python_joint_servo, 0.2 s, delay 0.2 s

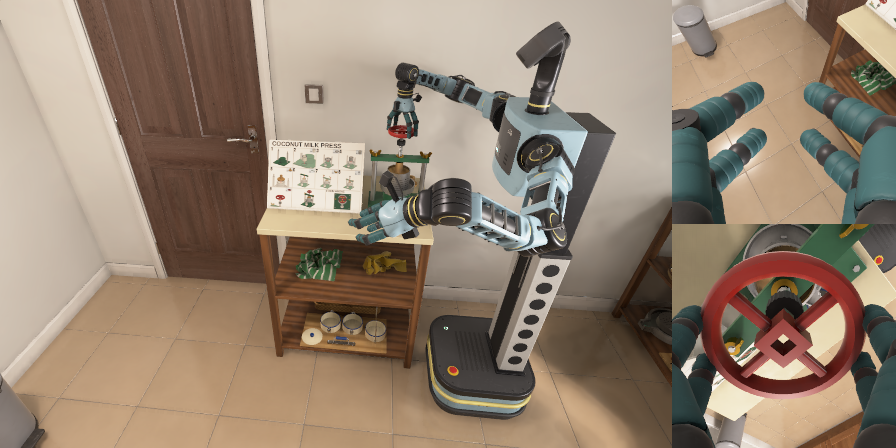R joints 88 67 -68 109 -84 109 88, 434 -306 346, 0 0 -100, -69 72 0, 99, tips 19 -58 132, 19 58 133, -19 57 133, -19 -58 133. L joints 50 69 -5 64 -83 87 -136, 551 535 438, 70 -44 -56, -53 -85 0, 25, tips 19 20 131, 19 -21 131, -19 -21 131, -19 20 131. Torso joints 811. Base. Camera 532 1228 907, 9 -82 -56, -99 -11 0
right.servo_j([1.540, 1.173, -1.194, 1.895, -1.464, 1.905, 1.541])
right.gripper.move(0.099)
right.move_thumb(0.019, -0.058, 0.132)
right.move_index(0.019, 0.058, 0.133)
right.move_middle(-0.019, 0.057, 0.133)
right.move_ring(-0.019, -0.058, 0.133)
left.servo_j([0.870, 1.197, -0.081, 1.113, -1.450, 1.512, -2.379])
left.gripper.move(0.025)
left.move_thumb(0.019, 0.020, 0.131)
left.move_index(0.019, -0.021, 0.131)
left.move_middle(-0.019, -0.021, 0.131)
left.move_ring(-0.019, 0.020, 0.131)
torso.move(0.811)
base.move(0.000, 0.000, 0.000)

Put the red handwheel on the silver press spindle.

right.servo_j([1.529, 1.181, -1.197, 1.905, -1.470, 1.892, 1.542])
right.gripper.move(0.085)
right.move_thumb(0.019, -0.034, 0.135)
right.move_index(0.019, 0.019, 0.134)
right.move_middle(-0.019, 0.019, 0.134)
right.move_ring(-0.019, -0.019, 0.134)
left.servo_j([0.869, 1.198, -0.080, 1.114, -1.450, 1.512, -2.379])
left.gripper.move(0.024)
left.move_thumb(0.019, 0.021, 0.131)
left.move_ring(-0.019, 0.021, 0.131)
